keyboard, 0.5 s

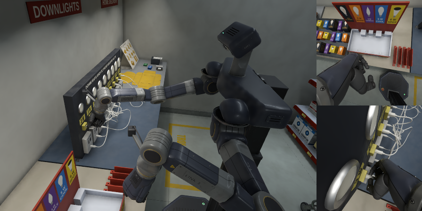R -328 673 852, -47 77 -43, 7 52 85, 0, tips 13 39 104, 18 59 108, 6 45 63, -10 44 55, -22 42 50. L -5 549 420, 32 82 48, 73 -53 42, 11, tips 18 -29 106, 18 -66 107, 6 -44 74, -10 -40 66, -21 -39 60. Base. Camera 850, 4 50 86, 100 -8 0

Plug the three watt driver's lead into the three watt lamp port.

R> d5 f4 z40 thumb -8 -56 31 index -11 57 32 middle 0 -1 12 ring 0 -3 8 little 1 -3 9 L> a1
